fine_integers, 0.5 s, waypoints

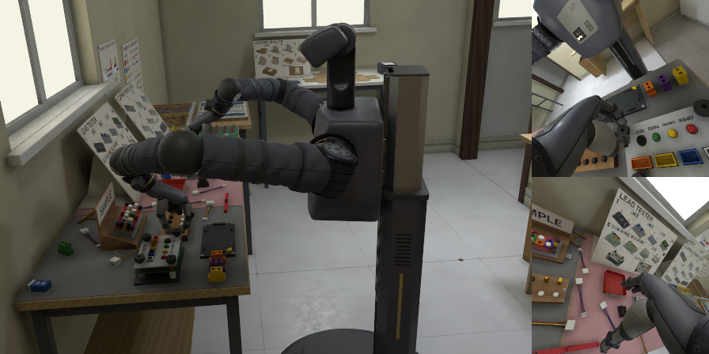R 489 -226 172, 0 0 -100, 97 -26 0, 96, tips 15 -12 123, 21 106 124, 4 106 125, -13 107 122, -28 104 102. L 473 136 71, 0 1 -100, 89 46 1, 17, tips 15 -31 124, 23 -63 125, 6 -64 125, -10 -42 56, -22 -42 51. Base. Camera 36 1300 659, 15 -92 -35, -99 -15 -4
48907,-22611,17210,-24917,-19069,-29,9600,1495,-1204,12306,2111,10565,12424,395,10633,12532,-1254,10669,12163,-2815,10436,10223,47258,13581,7141,16334,26833,123,1722,1520,-3120,12443,2333,-6299,12509,601,-6386,12468,-1040,-4234,5616,-2212,-4162,5080,0,0,0

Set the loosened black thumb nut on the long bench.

48883,-22628,17230,-24923,-19071,-31,9600,1492,-1200,12307,2112,10562,12425,393,10631,12533,-1256,10666,12164,-2816,10434,10224,47196,13580,7026,-321,31371,27,231,1679,-4256,12142,2288,-6004,12336,587,-5989,12330,-1060,-4254,5602,-2178,-4160,5066,2,-1,-4
